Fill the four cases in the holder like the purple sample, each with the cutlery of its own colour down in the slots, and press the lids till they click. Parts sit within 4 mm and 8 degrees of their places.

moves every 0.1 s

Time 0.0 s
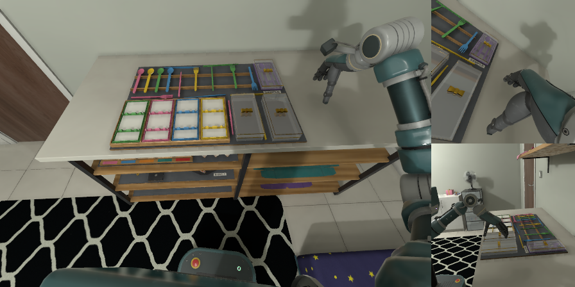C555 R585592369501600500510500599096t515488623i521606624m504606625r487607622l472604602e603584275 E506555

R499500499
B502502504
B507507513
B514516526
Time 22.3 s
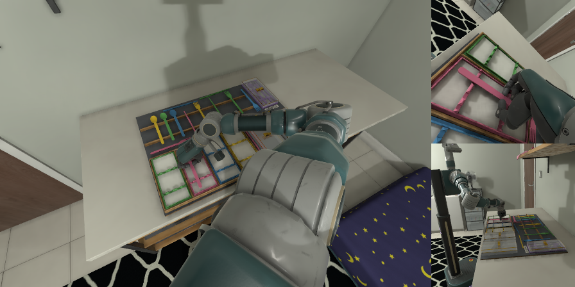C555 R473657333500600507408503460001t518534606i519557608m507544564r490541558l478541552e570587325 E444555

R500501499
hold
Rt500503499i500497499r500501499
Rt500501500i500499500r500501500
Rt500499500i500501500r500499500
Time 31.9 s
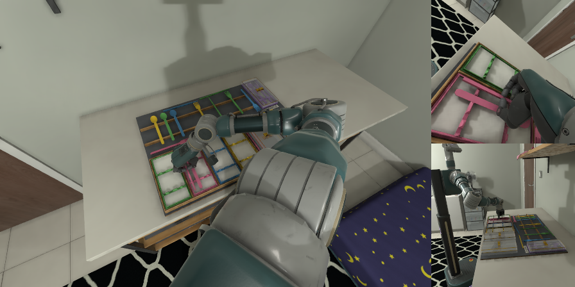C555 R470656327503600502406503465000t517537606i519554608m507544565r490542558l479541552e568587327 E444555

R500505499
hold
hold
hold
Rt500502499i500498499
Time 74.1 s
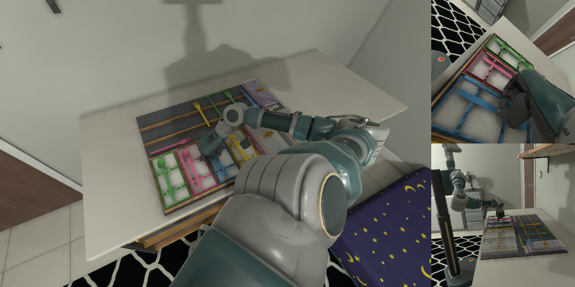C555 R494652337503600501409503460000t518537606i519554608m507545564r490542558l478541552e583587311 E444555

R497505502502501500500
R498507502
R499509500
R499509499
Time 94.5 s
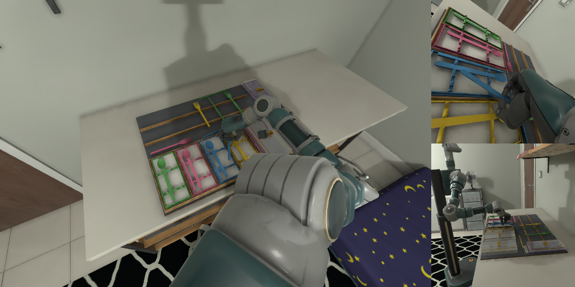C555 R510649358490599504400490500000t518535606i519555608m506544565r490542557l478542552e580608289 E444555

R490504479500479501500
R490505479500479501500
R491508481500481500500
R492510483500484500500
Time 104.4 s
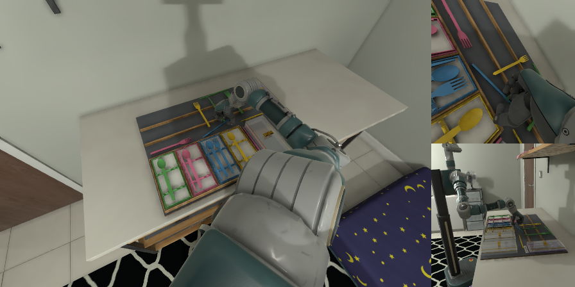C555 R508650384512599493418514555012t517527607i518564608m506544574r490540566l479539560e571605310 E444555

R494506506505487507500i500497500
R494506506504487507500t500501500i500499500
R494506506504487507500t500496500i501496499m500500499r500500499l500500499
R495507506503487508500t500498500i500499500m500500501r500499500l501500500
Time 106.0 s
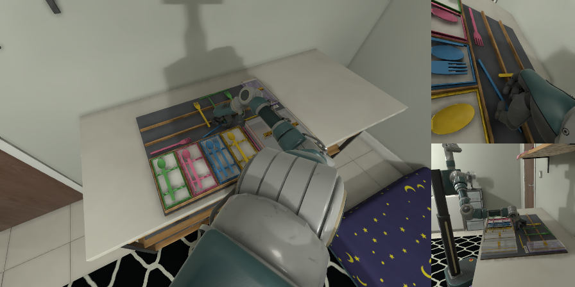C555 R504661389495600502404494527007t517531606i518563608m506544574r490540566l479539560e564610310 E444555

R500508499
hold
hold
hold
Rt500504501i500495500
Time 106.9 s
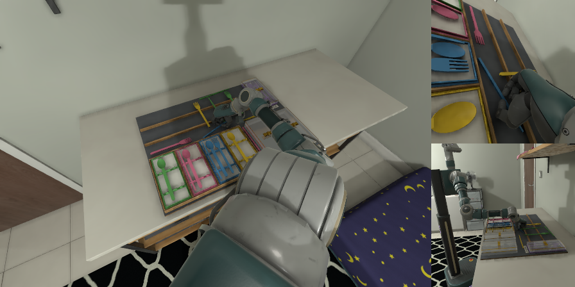C555 R504662390495600502404494527001t517534607i518557608m506544574r490540566l479539560e563611311 E444555

Rt500499499i500499499
Rt501502498i501498498m500500498r500500498l500500498
Ri501498498m500500497r500500497
R499501499500504500500t501504499i501497499m500500497r500500497l501500497
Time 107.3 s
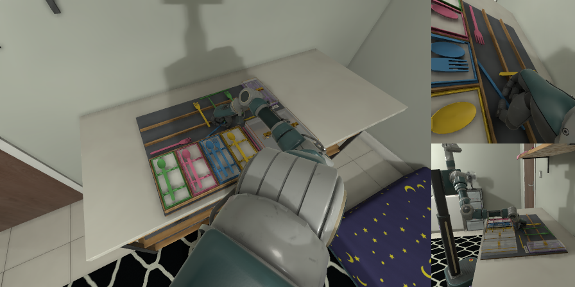C555 R504662390495600502404494527000t518535605i519556607m506544572r490540564l479539558e563611310 E444555

R500501498500510500500m500500497r500500497
R500501498500516500500t500503499i500496499m500500497r500500497l501501497
R500501498500518500500t500503499m500500497r500500497e507502490
R500501498500518500500t500503499m500500497r500500497l500500498
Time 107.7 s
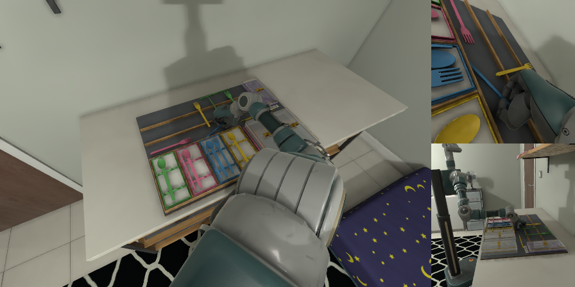C555 R504662389495600503412494547000t517535605i519554607m507544568r490540560l479540555e565612306 E444555

R500501499500518500500t501504499m500500497r500501498l500501498
R500500499500517499500
R500498499500514499500i501497499m500501498r500501499l500501499
R500496499500511500500
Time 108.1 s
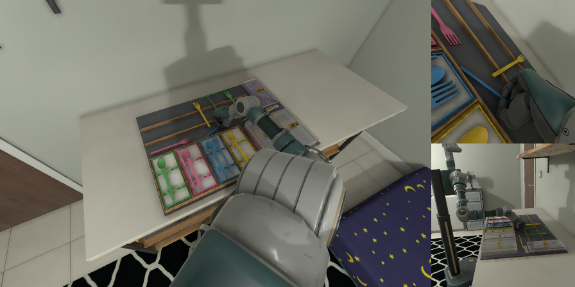C555 R504662389497600504424495565000t518536606i519554608m507544565r490541559l479541553e566614302 E444555

R500494499500509500500r500501499
R500493499500507500500
R500490499501505500500
R500487499500503500500
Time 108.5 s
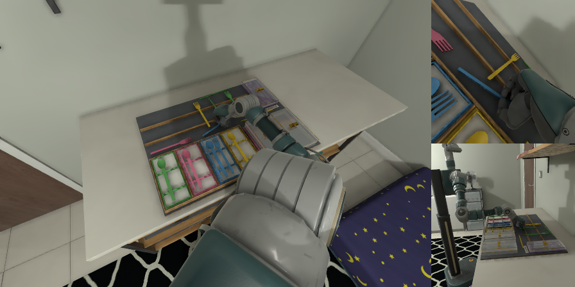C555 R504658389496600505431494572000t518536606i520554608m507545565r490542558l479541553e566615301 E444555

R500482499
R500484499
R500491499
hold
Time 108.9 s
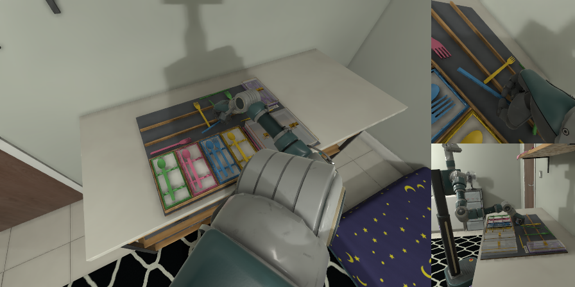C555 R504653389497600504431495572000t518536606i520554608m507545565r490542558l479541553e567614302 E444555

hold
hold
R500496493501495500500
R501491487501489500500
R502490482501483501500
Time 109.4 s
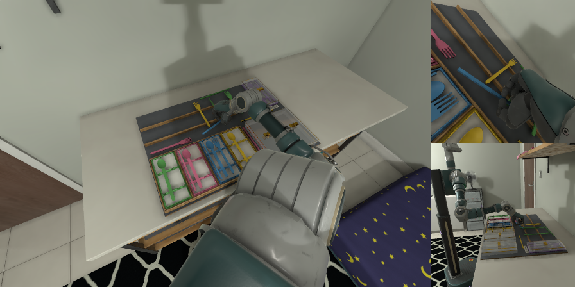C555 R504651387496600504426494568000t518536606i520554608m507545565r490542558l479541553e569613301 E444555

R503492480500481501500
R503495479500480501500
R502496479500479501500
R501498479500479501500
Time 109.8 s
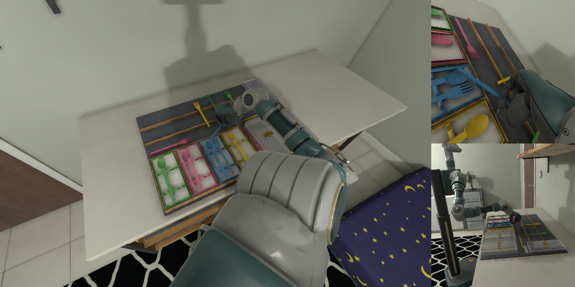C555 R505649379494600503411493545000t518536606i520554608m507545565r490542558l479541553e574609300 E444555

R502498479500479501500
R502498479500480501500
R502499478500480501500
R502499478500479501500
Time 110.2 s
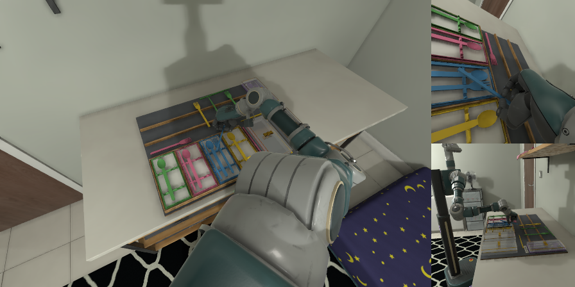C555 R506648372493600502402492521000t518536606i520554608m507545565r490542558l479541553e576607299 E444555

R502500479500479501500
R502500479500479501500
R501501479500480501500
R501501478500480501500
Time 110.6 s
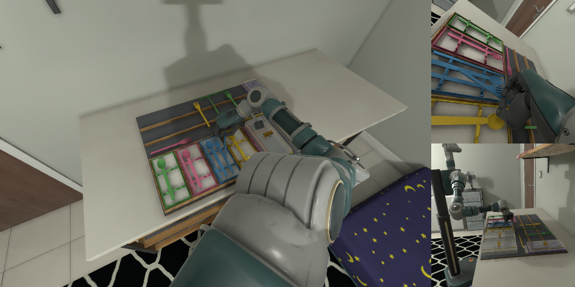C555 R507648362491600500401491488000t518536606i520554608m507545565r490542558l479541553e578605300 E444555

R502502478499480501500
R502504478499479501500
R502507480499480501500
R501511484500485500500
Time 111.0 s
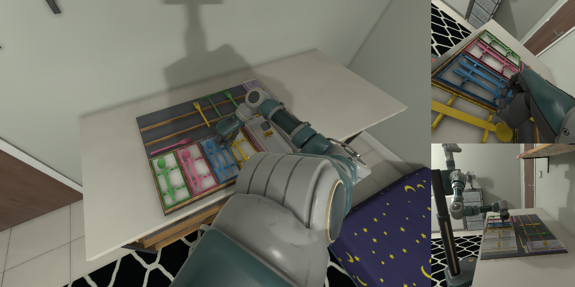C555 R507649353490599496409490460000t518536606i520554608m507545565r490542558l479541553e578604301 E444555

R500514490500491500500
R500510495
R500505498499499500500
hold
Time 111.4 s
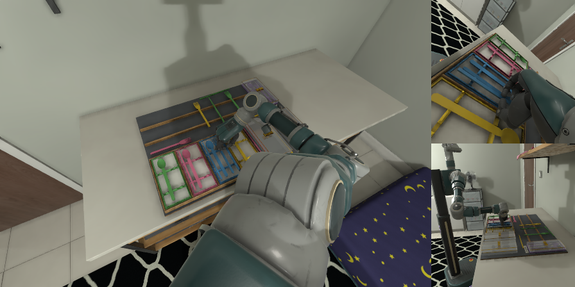C555 R508653351491599495412489453000t518536606i520554608m507545565r490542558l479541553e578604301 E444555

hold
R499503498
R498506498501501500500
R499507498
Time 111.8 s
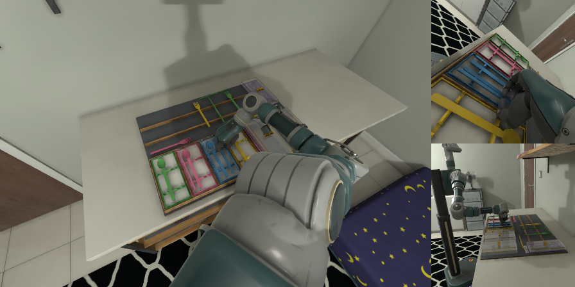C555 R508654351491599495412489453000t518536606i520554608m507545565r490542558l479541553e577605301 E444555

R499505499
R500505499
R499506499
hold
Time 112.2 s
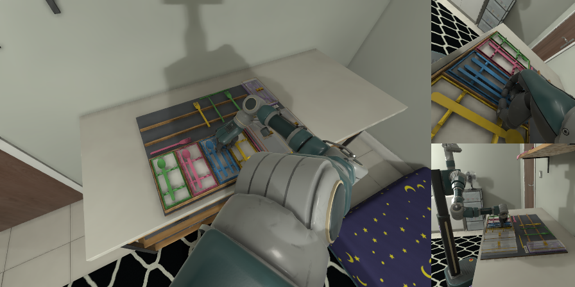C555 R507656350491599496412490454000t518536606i520554608m507545565r490542558l479541553e577605300 E444555

R500502499
hold
hold
hold
Rt500501500i500499500
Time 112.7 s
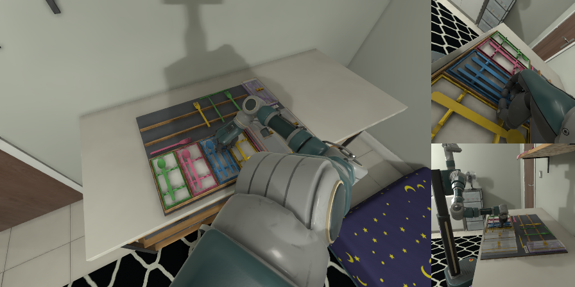C555 R508656350491599496412490454000t518536606i520554608m507545565r490542558l479541553e577606300 E444555

Rt500499500i500501500
Rt500498500
Rt500498500i500502500
Rt500497500i500503500
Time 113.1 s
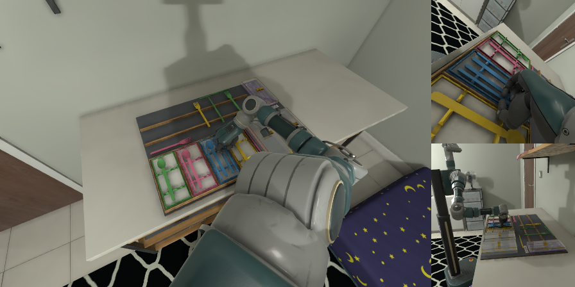C555 R508656350491599496412490454001t517534606i520555608m507545565r490542558l479541553e577606300 E444555

Rt500497500i499506500m500499502r500500502l500500502
Rt500499500m500499505r500499504l500499504
R499499499i499503500m500500506r500499504
R500493500500501500500m500500506r500499505l500499504
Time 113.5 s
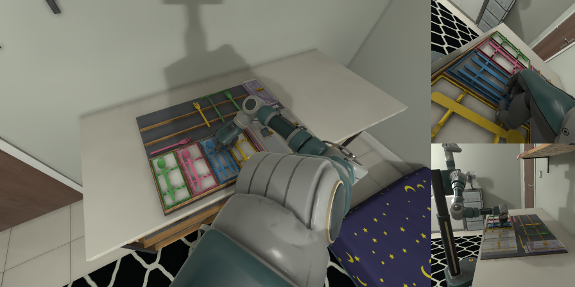C555 R507656350491599496412490454004t517533606i518561608m507544570r490541562l478540556e577605300 E444555

R503486503500503500500m500500504r500499503l501499503
R510482511500508500500t500500501m500500503l500500502
R516483520500514499500r500500502l500500501
R521486525500518499500
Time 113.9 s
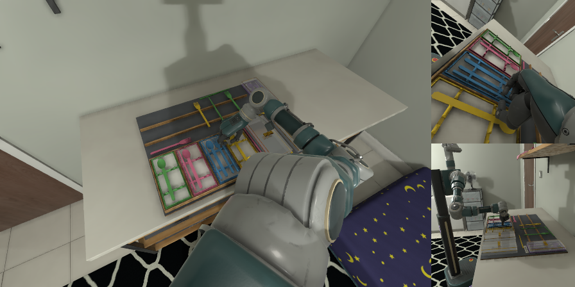C555 R511650355490599496408490463004t517533606i518561608m507544574r490540565l478539559e579604300 E444555

R522490527501519499500
R522493527501520499500
R522494527500520499500
R522495526500519499500
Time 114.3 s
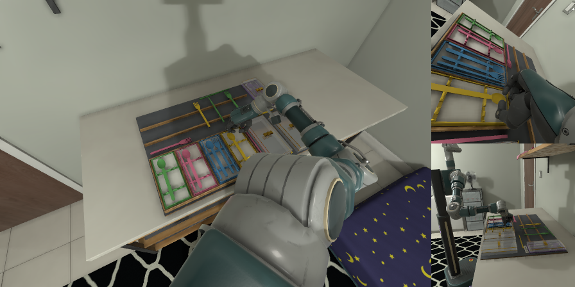C555 R521645368491600499401491493004t517533607i518561608m507544574r490540566l478539559e580603298 E444555

R522496527500519499500
R521498527500520499500
R521498527500520499500e502495503
R522499526501519498500
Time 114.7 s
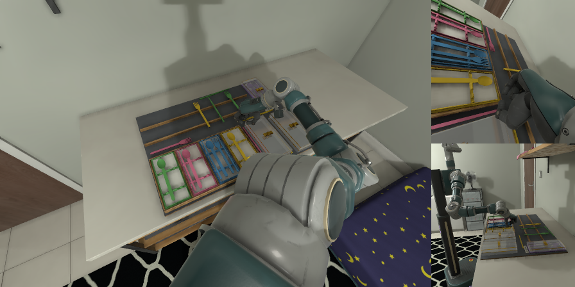C555 R529644378492600501402491518004t517533607i518561608m507544574r490540566l478539559e580603298 E444555

R522499526501519498500
R522500527500519499500
R521501527500519499500
R521503527500520499500
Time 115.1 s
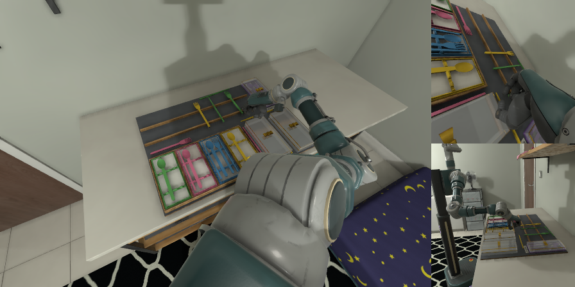C555 R539644390494600503412493546004t517533607i518561608m507544574r490540566l478539559e580602300 E444555

R521504526500520499500
R522506526500519499500
R521509526500519498500
R519514525500518498500
